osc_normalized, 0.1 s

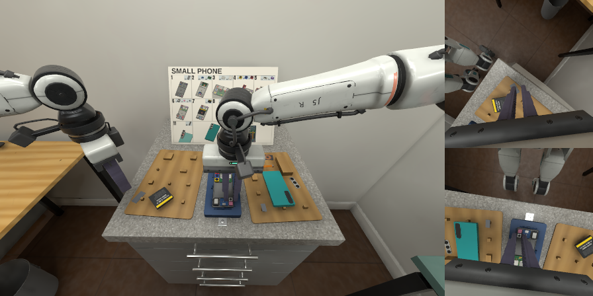R 409 -23 33, 0 0 -100, 1 100 0, 14. L 422 268 67, 0 0 -100, 71 70 1, 14. Base. Head 0 40. Camera 155 0 419, 76 0 -64, 0 -100 0

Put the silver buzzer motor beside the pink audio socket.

[-0.001, 0.000, 0.005, 0.000, 0.000, 0.000, 0.78, 0.000, 0.000, 0.000, 0.000, 0.000, 0.000, 0.78, 0.000, 0.000, 0.000, 0.000, 0.000]
